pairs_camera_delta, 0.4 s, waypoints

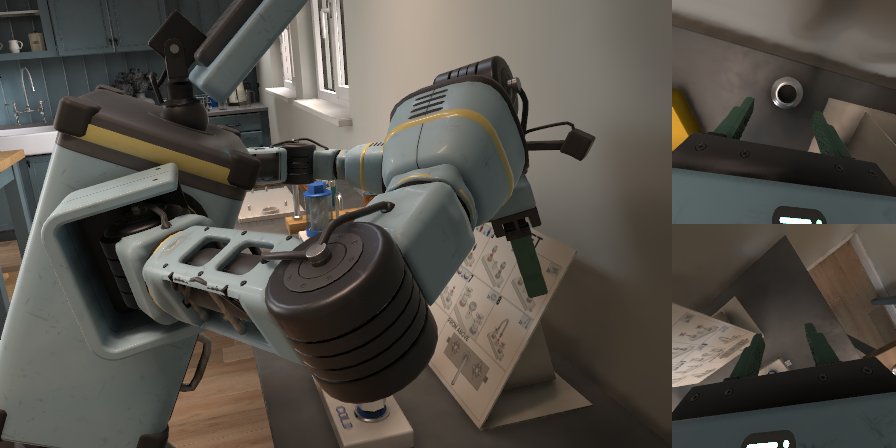R 220 55 673, 36 89 27, -15 34 -93, 56. L 251 75 1374, 23 92 32, 26 26 -93, 78. Base. Camera 570, -7 -95 -29

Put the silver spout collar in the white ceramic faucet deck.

R: position x=+0 y=+0 z=+0 rotation rx=+0.1 ry=+0.0 rz=+0.0 | L: position x=+15 y=+15 z=+4 rotation rx=+0.4 ry=+0.1 rz=-0.5 | base forward=+0 left=+0 turn_left=+0.0
